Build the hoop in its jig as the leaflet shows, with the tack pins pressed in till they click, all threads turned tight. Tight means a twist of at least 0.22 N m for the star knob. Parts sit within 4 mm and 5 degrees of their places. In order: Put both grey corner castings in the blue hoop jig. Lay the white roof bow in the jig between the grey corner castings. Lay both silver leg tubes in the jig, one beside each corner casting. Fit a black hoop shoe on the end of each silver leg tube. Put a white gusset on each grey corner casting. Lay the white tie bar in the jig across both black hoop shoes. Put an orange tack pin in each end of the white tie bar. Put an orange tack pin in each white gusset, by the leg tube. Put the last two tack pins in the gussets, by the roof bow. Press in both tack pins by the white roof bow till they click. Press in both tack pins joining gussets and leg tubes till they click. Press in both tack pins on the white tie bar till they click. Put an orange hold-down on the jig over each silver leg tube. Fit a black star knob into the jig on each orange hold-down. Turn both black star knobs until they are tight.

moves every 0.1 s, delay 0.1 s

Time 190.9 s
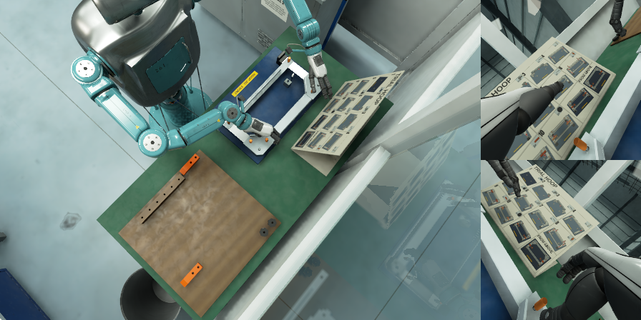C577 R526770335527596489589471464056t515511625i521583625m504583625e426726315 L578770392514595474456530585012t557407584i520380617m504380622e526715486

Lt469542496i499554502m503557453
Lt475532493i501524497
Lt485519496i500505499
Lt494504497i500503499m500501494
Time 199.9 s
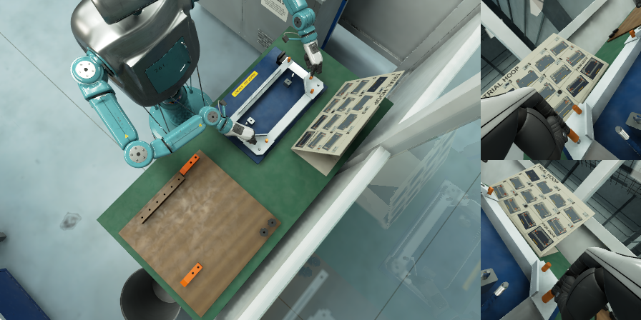C577 R509778334528595489588470464000t521544580i517550625m506544575e413732307 L577776410515595472455531584000t521456580i517450625m506457575e520715498

hold
Li500503499
Ri501494498 Li500504499
Ri501493498
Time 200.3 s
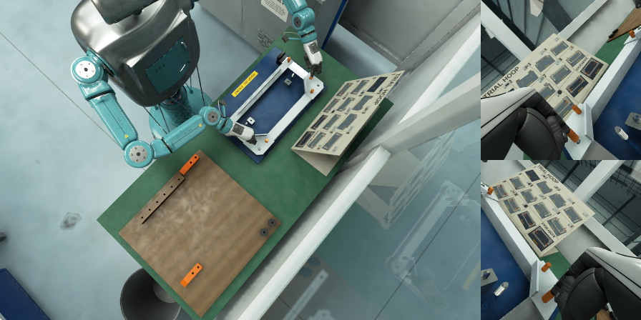C577 R509778334528595489588470464000t521544580i517549625m506544575e413732307 L577776410515595472455531584000t521456580i517449626m506457575e520715498

Li501505498
L499512504i501506498
hold
hold
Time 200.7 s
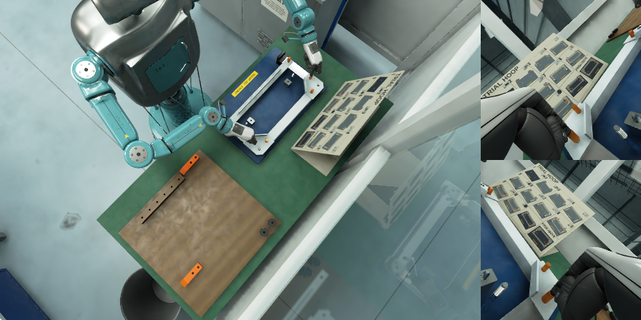C577 R509778334528595489588470464000t521544580i517548625m506544575e413732307 L576776410514595473455531584000t521456580i517453624m506457575e520715499

L499509502
hold
L499508503
L499508503i500501499
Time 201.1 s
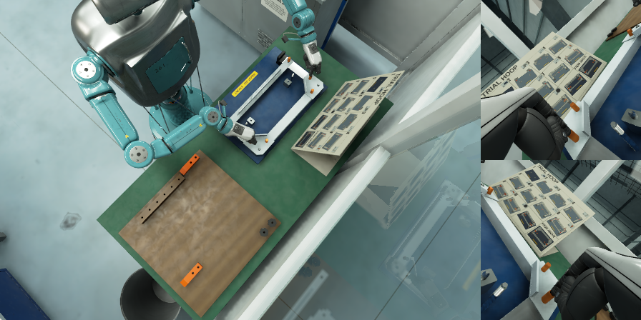C577 R509778334528595489588470464000t521544580i517548625m506544575e413731307 L576777410514595473455531584000t521456580i517453624m506457575e520715499

hold
L499508503i500501500
hold
Li500500499
Li500502499
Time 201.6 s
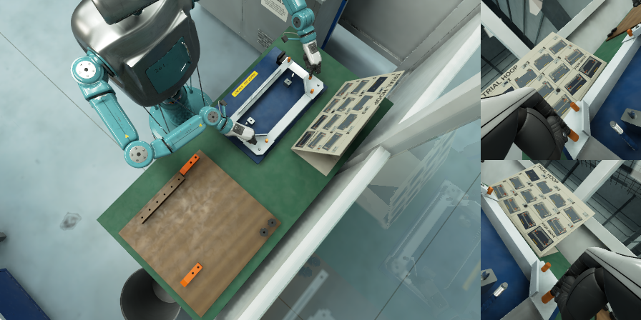C577 R509778334528595489588470464000t521544580i517548625m506544575e413731307 L576777411514595473455531584000t521456580i517451625m506457575e520715499

R499505501 L499507502
R499500501 L499501502i500503499
R497493502 L497494504
R491485508e498491496 L492486508i500501499
R483481515i500499499e497490495 L484481513
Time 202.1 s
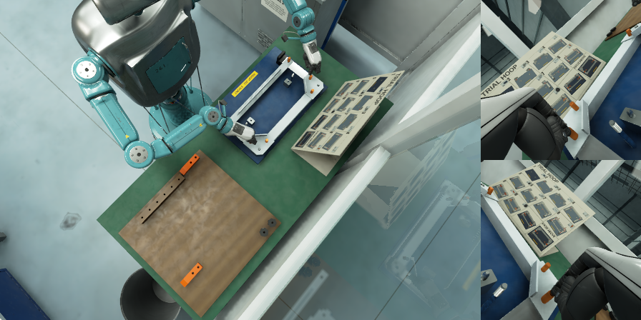C577 R508777334527596489589471464000t521544580i518545624m506544575e413731307 L576777412513596474455529584000t521456580i518455624m506457575e519715500

R473488524i499504501e495497496 L474487523
R466496532i499504502e495505499 L466496530
R463500535i500501501e497509502 L463500532
R465500532i500499500e499509503 L466501529
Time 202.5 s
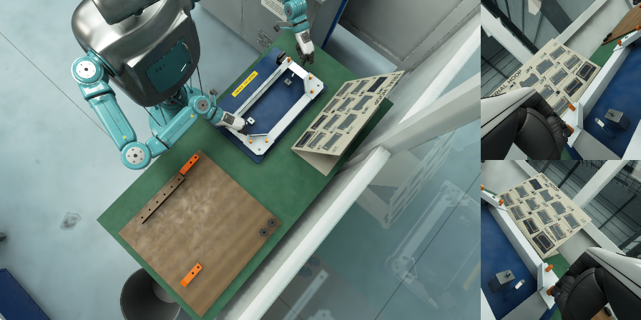C577 R498771344527596489589471464000t521544580i517546624m506544575e411730305 L566771421514596474455529584000t521456580i518455623m506457575e511709510

R474502524i500501500e501508504 L475503521
R484503515e502506503 L485503512
R493503508 L493503505
R498502503i500502501
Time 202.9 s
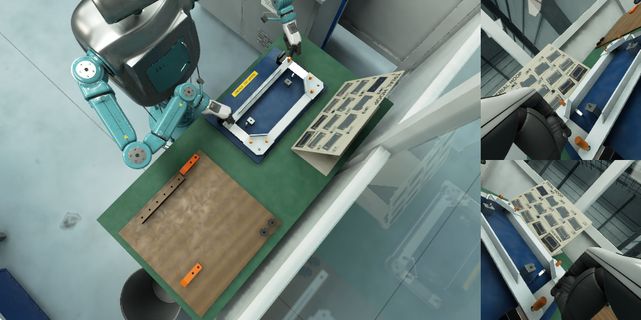C577 R486772354527596489588471464000t521544580i518546624m506544575e411733307 L555772430514596474455529584000t521456580i518455623m506457575e502705519

Ri500502501
hold
hold
hold
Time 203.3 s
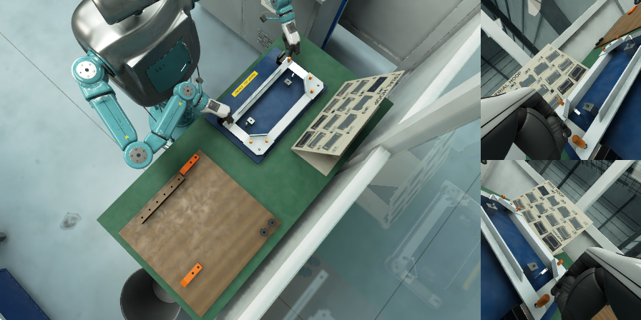C577 R486772355527596489589471464000t521544580i518547624m506544575e411733307 L554772430514596474455529584000t521456580i518455623m506457575e502704519

R500504500 L499504501
R500508500500500499500 L499508501
R500510500 L499509501
R500509500 L499508500
R500508500 L500505500
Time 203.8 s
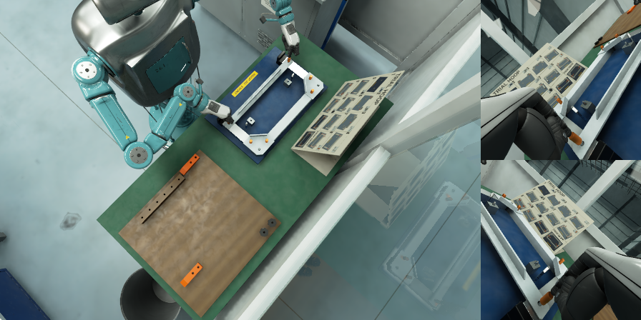C577 R486775355528595489588470464000t521544580i518548624m506544575e411735307 L554775431514596474455529585000t521456580i518455623m506457575e503705518

R499509500i499500500 L501504499
R499508500 L501506500500500500500i500498501
R498508500 L501508501
R498508500 L500508502i499497501
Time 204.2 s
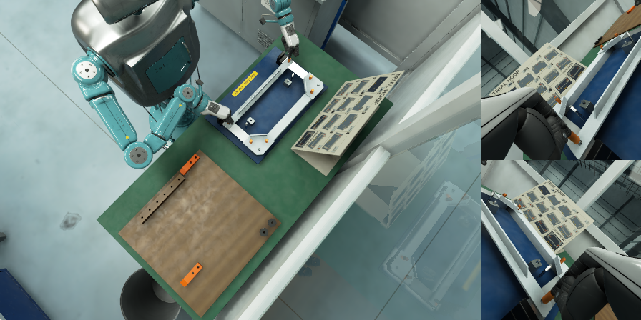C577 R486776355529595489588469464000t521544580i517548625m506544575e410736308 L554776430514595474455530584000t521456580i518455624m506457575e503705518

R498508500 L500508502i499497501
R498508500 L500508503
R499509500 L501509503
R500510500 L501509503
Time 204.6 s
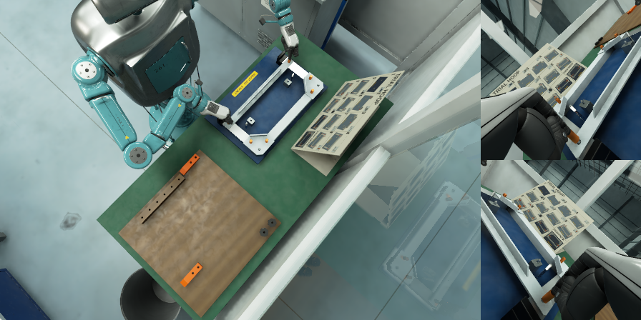C577 R485776355529595489588469464000t521544580i517549625m506544575e410737307 L553776430514595473455531584000t521456580i517451625m506457575e503705518

R500512500 L501510503
R500512499i500498499 L501511502i500501500
R500511499i500497499 L502512502
L502512502i500502499
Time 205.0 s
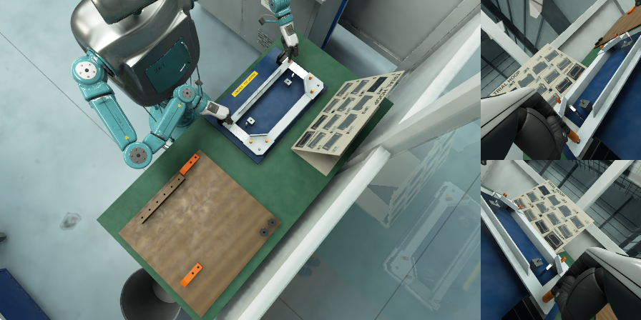C577 R485778355529595489588469464000t521544580i517550625m506544575e409737308 L553776431515595472456531584000t521456580i517450625m506457575e503705518

Ri500496499 Li500502499
Ri501495498
Li500499500
hold
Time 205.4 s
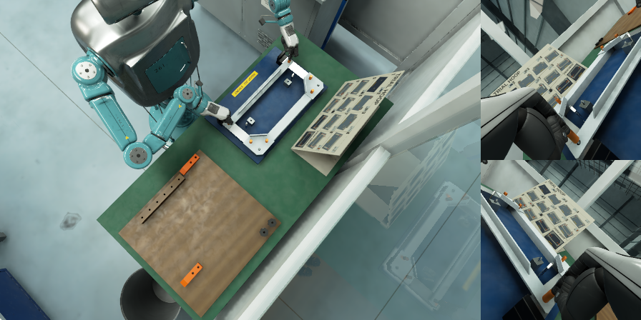C577 R485778355529595489588469464000t521544580i517549625m506544575e409737308 L553776430515595472456532584000t521456580i517450625m506457575e503705518

Ri500498500 L501512504i500498501
L501511504i501504499
Ri500497499 L501511504i501505499
L501512504i501507498
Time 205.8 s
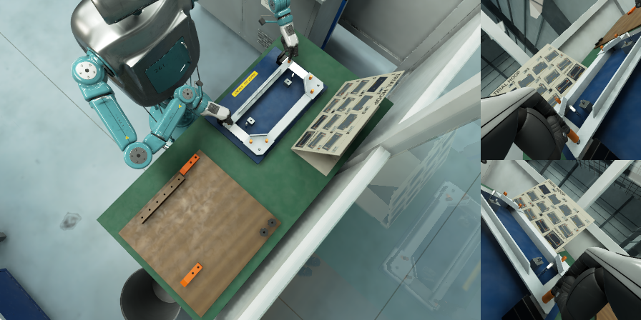C577 R485778355529595489588469464000t521544580i517550625m506544575e409737308 L553776431515595472456532584000t521456580i517449626m506457575e503705518

Li500505499
Ri501494498 L500512505i500506498
hold
L501512505i501507498
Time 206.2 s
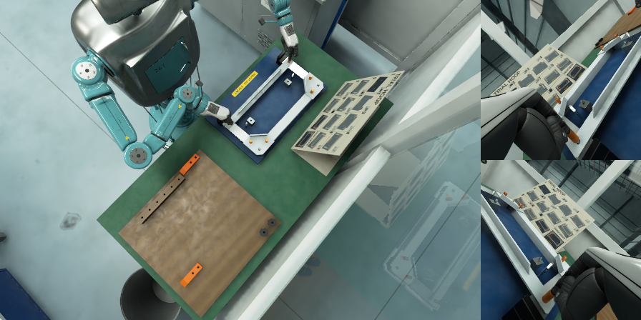C577 R485778355529595489588469464000t521544580i517549625m506544575e409737308 L553776431515595472456532584000t521456580i517449625m506457575e503705518

L501512505i501508497
Li501508497
Ri501494498 Li501509497
Li501508497
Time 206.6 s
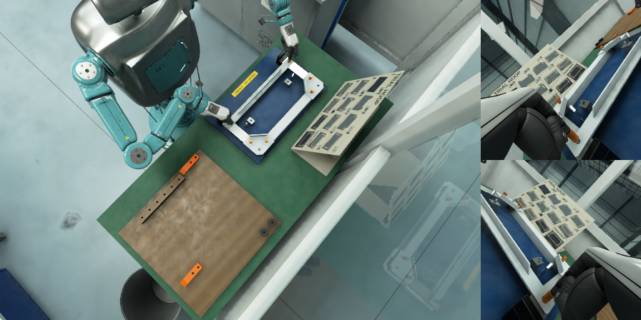C577 R485778355529595489588469464000t521544580i517549625m506544575e409737308 L553776431515595472456532584000t521456580i517449625m506457575e503705518

Li501509497
L501511505
L500506504i501505498
hold
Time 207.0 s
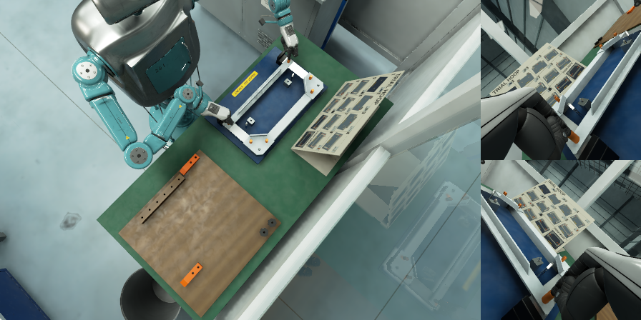C577 R486778355529595489588469464000t521544580i517548625m506544575e409737308 L553777431514595472456531584000t521456580i517454624m506457575e503705518

L500507504
hold
L500508504
L500508505
hold
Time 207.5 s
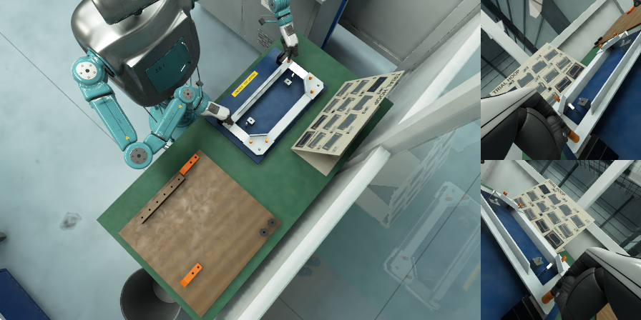C577 R485778355529595489588469464000t521544580i517548625m506544575e409737308 L553777431514595472455531584000t521456580i517452624m506457575e503705518

hold
hold
R499499501 L500500504i501508497
R499491501e503492498 L500493504
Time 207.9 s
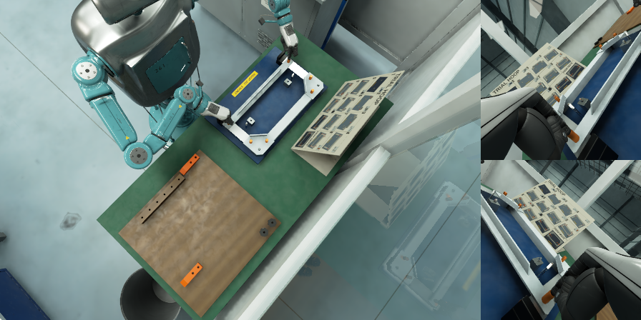C577 R485778355529595489588469464000t521544580i517548625m506544575e409737308 L553777432514595472456531584000t521456580i517452625m506457575e503705518

R499485501i501495498e504489497 L501486502e493499505
R499483500i500501500 L500483500i500498501
R500490500i499503501 L500490500i499497501
Ri499505502 L500497500i499497501
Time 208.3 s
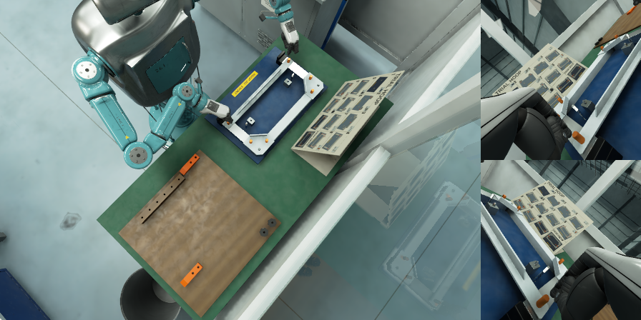C577 R485773355528595489588470464000t521544580i518543623m506544575e411734307 L553772433514596474455530584000t521456580i518457623m506457575e500704520

Ri500502501 Li500498501
Ri500501500
hold
Lt500500508i499491503m500500504
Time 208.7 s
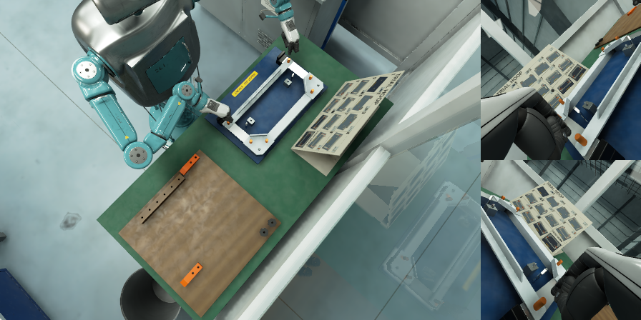C577 R485772355528595489588470464000t521544580i518547624m506544575e411733307 L553772433514596474455529584000t521456580i518454624m506457575e500704520

Lt498507527i499473505m499497520
Ri500502501 Lt496530542i501454503m498476542
Lt495553533i503456498m498445544
Lt496548516i504472497m499447529
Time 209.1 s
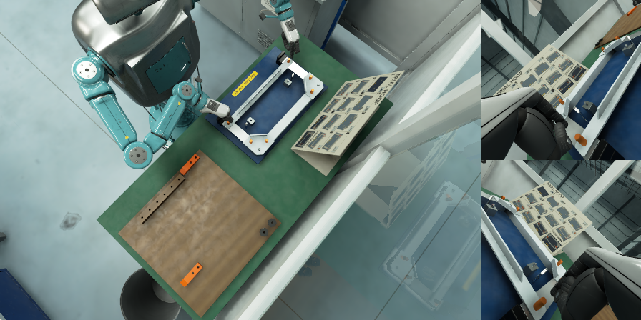C577 R485772355528595489588470464000t521544580i518546624m506544575e411733307 L553772433514596474455529584008t519463607i517427629m505453597e500704520

Ri499501500 Lt498528502i503482496m500464509
Lt500510499i502489497m500482500
Lt500504499
hold
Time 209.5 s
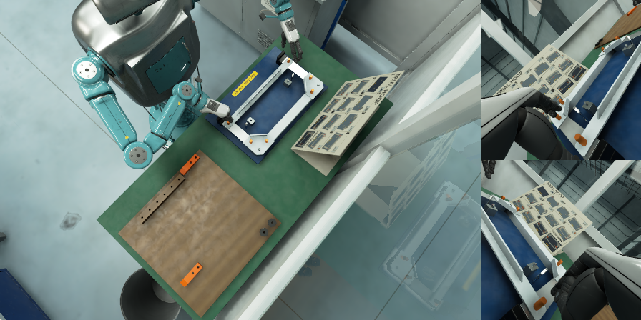C577 R485772355528595489588470464000t521544580i518546624m506544575e411734307 L553772433514596474455529584096t515510624i521397625m504399626e500704520

Rt500501505i499508503m500500502
Rt499495525i498523505m499503517
Rt496473542i499543504m498516538
Rt495449537i503549499m498548546
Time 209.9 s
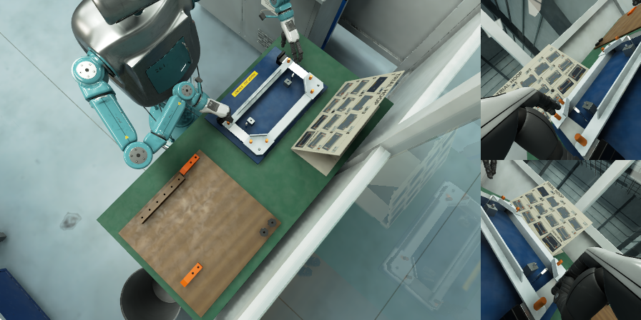C577 R485772355528595489588470464000t521544588i517553626m506543579e411734307 L553772433514596474455529584096t515512623i521395624m504394625e500704520

Rt496452519i503534497m499558532
Ri505521495m500545512
Rt499486497m500522500
hold
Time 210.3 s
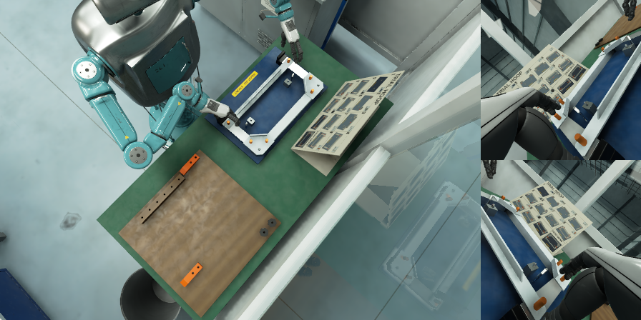C577 R485772355528595489588470464089t515494625i519598626m504599626e411734307 L553772433514596474455529584096t515512623i521395624m504394625e500704520

hold
R498498493500500501500t500509501i500498500m500494500 L498499498500502500500t500495501i500505501m500506500
R497497484500501501500t500511501i500492499m500488500 L494499496500505500500t500489501i500511501m500511500
R495497470501503502500t500513501i500492499m500487500 L489499491501509500500t500487501i500512501m500512500
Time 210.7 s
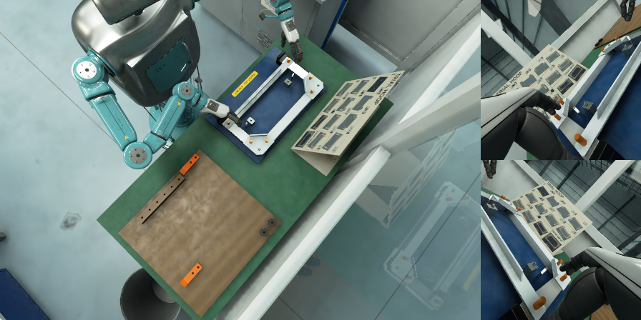C577 R485772354527596489588471464096t515490624i521600626m504605625e410733306 L553772432513596474456529585096t515511623i521396625m504395625e500704520

R492499458502504503500t500512500m500488500e470487483 L485500487502513501500t500487500i500511500m500512500
R491500449502505504500t500512500i500493499m500488500e464484481 L482500484502516501500t500488500i500511500m500512500
R490500445502505504500t500512500i500488500m500488500e462484484 L480500483501517501500t500488500i500511500m500512500
R490500445502505504500t500512500i500487500m500488500e463485487 L479499483501517500500t500487500i500511500m500512500
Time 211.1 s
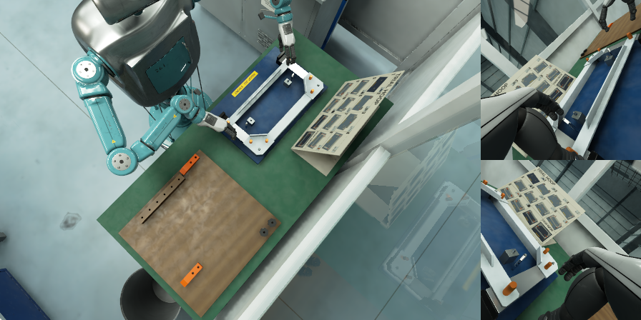C577 R482771338523597489587475458068t515506624i521590625m504588625e398728299 L547771427508596474472527592069t515495624i521412626m504411625e502706519

R490499445502505504500t500505500i500492500m500493500e466486490 L479499483502518500500t500489500i500511500m500511500
R489500445502505504500t500506500m500498500e469487493 L480500483502518501500t500494500i500503500m500502500
R490500445502505503500t500499500i500498500m500498500e473488495 L480500483502517501500t500501500i500502500m500502500
R490499445502505503500t500503500i500496500m500497500e476488496 L480500483502517500500t500502500i500502500
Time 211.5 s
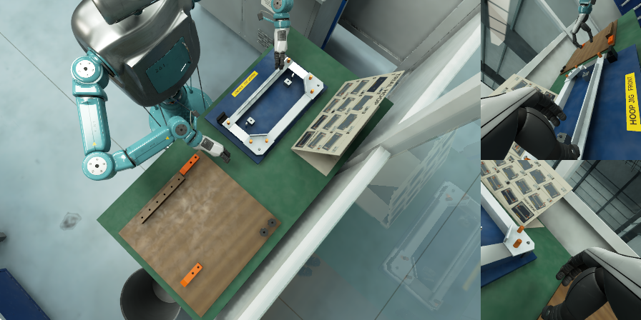C577 R477771311515598491585483451046t515517625i521578625m504578625e381721294 L536771419500597475499525597044t515482624i521423626m504423625e508708514

R489500445502505504500t501507499i500495500 L479500483502517500500t500491499i500509499m500505499
R490500444502505504500t501518496i500488498m500494498 L480500483502517500500t500498500i500502500m500502500
R490500444502505503500t500501500i500499500m500499500 L480500483501518500500t500494499i500504499m500503499
R490499445502505503500 L480500483501518500500t500502500i500497500m500500501
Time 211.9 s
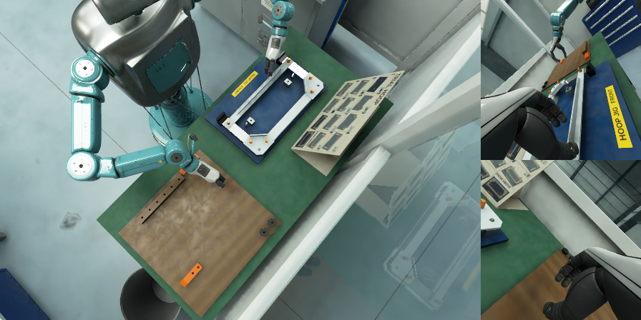C577 R473771291510599494583488445033t516524623i521572625m504574625e376718294 L528771413495598479521522595036t515478624i521429625m504426625e513710509

R490500445502505504500 L479500483502517499500
R489500445502506504500e504493499 L479500483502517499500
R490500445502506503500i500501500e508493499 L479500483502517499500
R491499448502505503500t500499500 L480500483501517499500m500500499
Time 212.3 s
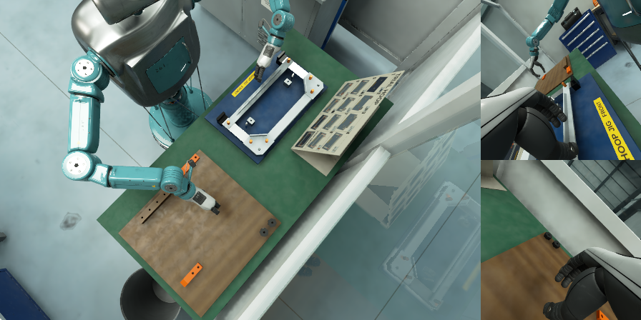C577 R468771267504600497579495438038t515521624i521573625m504574625e375715293 L519771406491598483545519587038t515480624i521426625m504426626e519712500

R491500454502504503500 L480500483501517499500
R493502466501503502500 L479500483502518499500
R496504479 L479500483502518499500e513502469
R498503490500501500500 L479500483501517499500e512499467
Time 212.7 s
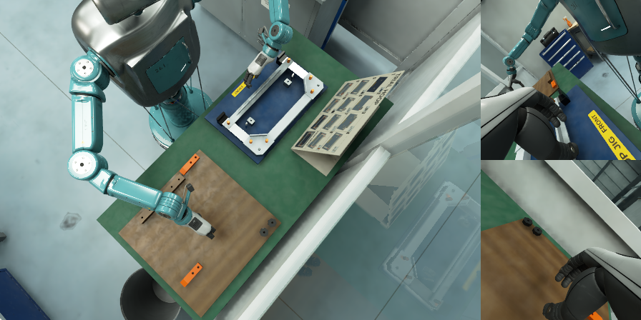C577 R464771248500600500575500434039t515520624i521574625m504574625e380715293 L510771399489599488567516573039t515480624i521426625m504426625e525714489

L479500483501517499500e510502468
L479500483501517499500e509503465
L479500483501517499500
L479500483501517498500
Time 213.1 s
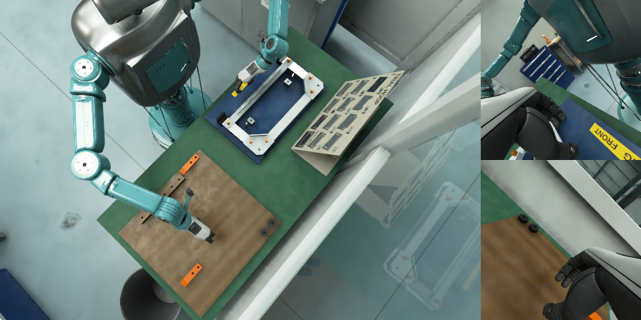C577 R464772245500600500574500433039t515520624i521574625m504574625e381715294 L502771392488599492583514554039t515480624i521426625m504426625e530715475

R500499500 L479500483501517498500
L479500483500518498500
L479499483500517498500
L478500483500517498500
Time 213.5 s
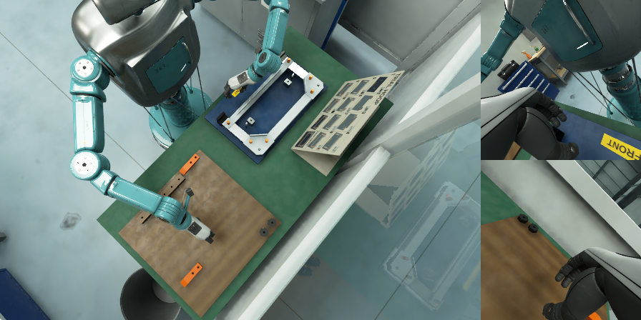C577 R464772245500600500574500433039t515520624i521574625m504574625e381715294 L493771384489599496595511530039t515480624i521426625m504426625e532716459

L478500483500517498500
L479500483500517499500e493498460
L479499482500517498500
L479500483500517498500
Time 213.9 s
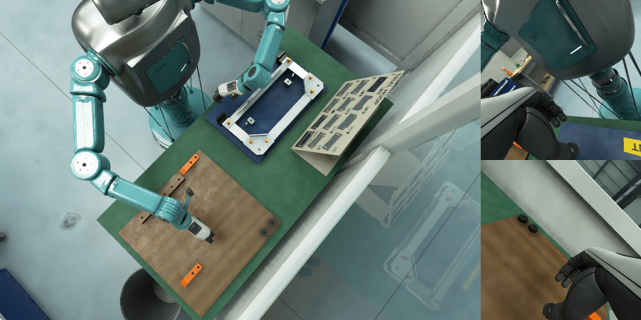C577 R464772245500600500574500433039t515520624i521574625m504574625e381715294 L483771377491600499599509505039t515480624i521426625m504426625e530716443

L479501484500518498500
L479500483500518498500
L478500483499517498500
L478500483499517498500
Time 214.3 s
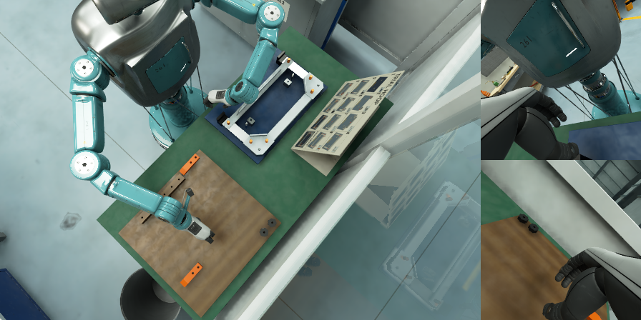C577 R464772245500600500574500433039t515520624i521574625m504574625e381715294 L475771370494600501598506479039t515480624i521426625m504426625e524717426

L478500484499517498500e478497465
L478500483499517498500e476496467
L479500484499517499500e475497469
L480500485499516499500
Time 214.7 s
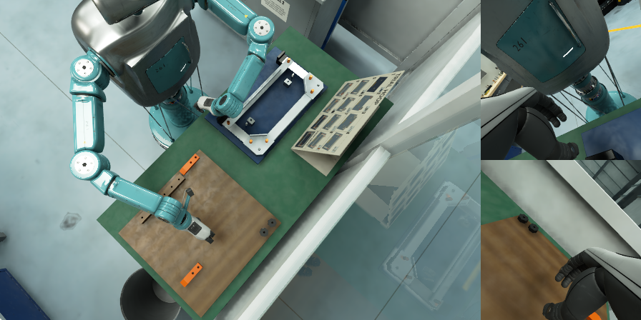C577 R464772245500600500574500433039t515520624i521574625m504574625e381715294 L465771363497600501589503455039t515480624i521426625m504426625e515716411

L483500486499514498500
L487501490499510499500
L492502494499506499500
L497502497499503500500
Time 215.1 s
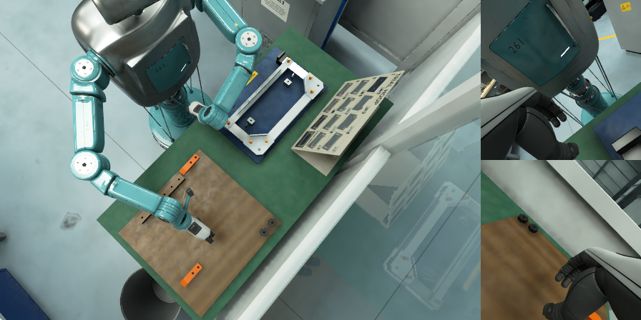C577 R464772245500600500574500433039t515520624i521574625m504574625e381715294 L458771357499600501578501438039t515480624i521426625m504426625e505716401

hold
L500500500500500500500
hold
B500499500
B503492500
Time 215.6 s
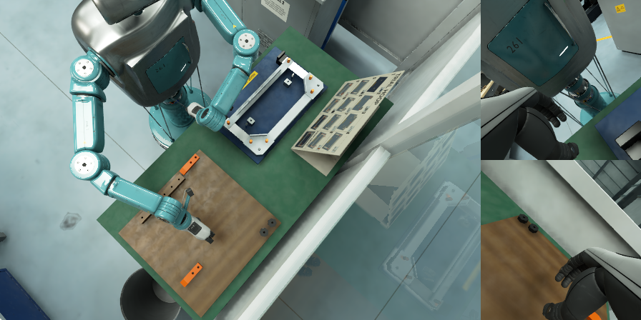C577 R464772245500600500574500433039t515520624i521574625m504574625e381715294 L457772356499600500576501435039t515480624i521426625m504426625e504716400

B509481500
B516468500
B521458499
B523451499
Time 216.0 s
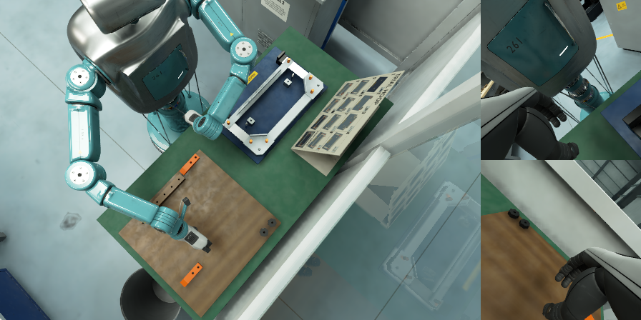C577 R461772235500600500574500433039t515520624i521574625m504574625e379715285 L454772345499600500576501435039t515480624i521426625m504426625e501716392

B524449500
B524450500
B521456500
B517465500
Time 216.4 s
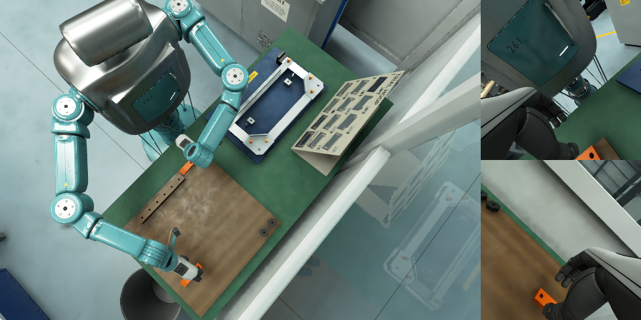C577 R453772210500600500574500433039t515520624i521574625m504574625e372715261 L447772321499600500576501435039t515480624i521426625m504426625e494716368

B511477500
B505490499
hold
hold
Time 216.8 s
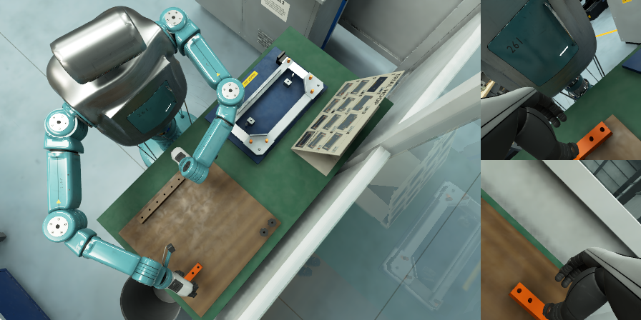C577 R450772200500600500574500433039t515520624i521574625m504574625e368715249 L444772311499600500576501435039t515480624i521426625m504426625e491716355

hold
hold
hold
hold
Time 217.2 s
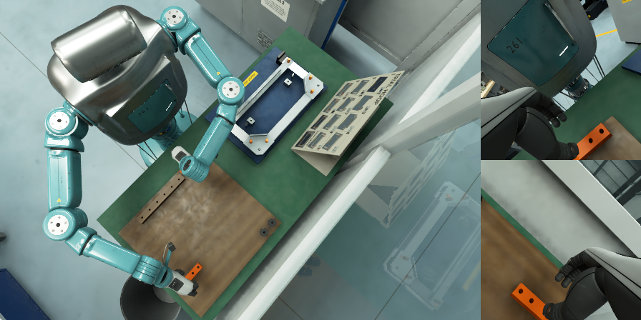C577 R451772201500600500574500433039t515520624i521574625m504574625e368715250 L444772312499600500576501435039t515480624i521426625m504426625e491716356

R499505500 L500506500
R499512500 L500511500500501499500e498510500
R499515499 L500514500e498514502
R499513500 L500512500e498513501
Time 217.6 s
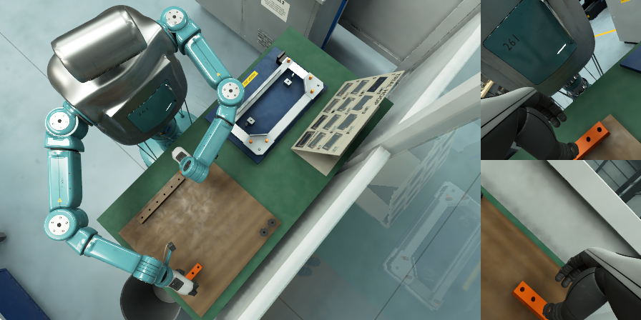C577 R450775201500600500574500433039t515520624i521574625m504574625e368716250 L444775312500600500576500435039t515480624i521426625m504426625e490718356

R500507500 L500508500
R500503500
hold
hold
hold
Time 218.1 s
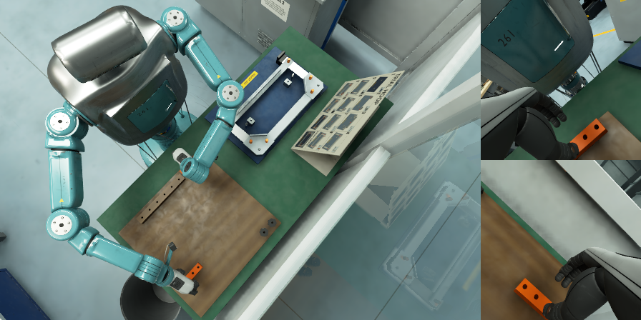C577 R450778201500600500574500433039t515520624i521574625m504574625e368718250 L444778312500600500576500435039t515480624i521426625m504426625e490721356

hold
R500500501
R501500501 L501500501
hold
L500500500
hold
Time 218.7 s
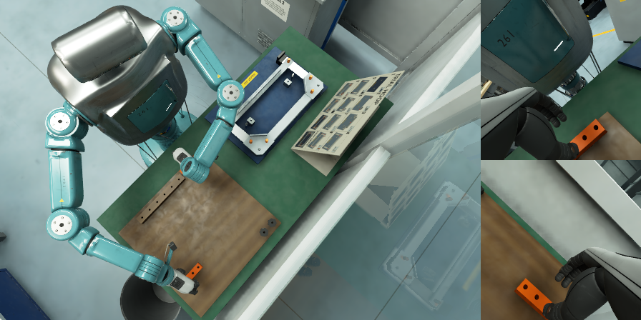C577 R450778201500600500574500433039t515520624i521574625m504574625e368718250 L444778312500600500576500435039t515480624i521426625m504426625e490721356

hold
R500503500500501500500 L500503500
R500508500 L499508500499500500500
R499517500 L499516499
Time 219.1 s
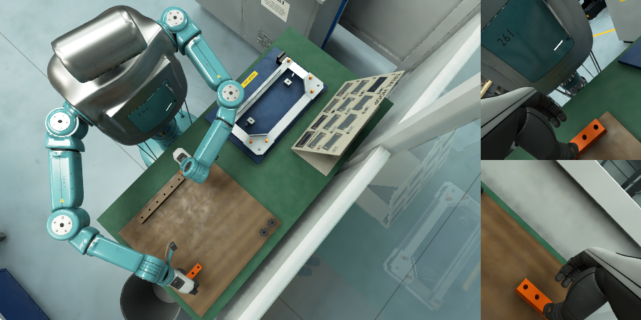C577 R450779201500600500573500432039t515520624i521574625m504574625e369718250 L444779312500600500576500435039t515480624i521426625m504426625e490722356

R499523500 L500523499
R500525500 L500525500
R500524500 L500523500e494519503
R500517500 L500517500
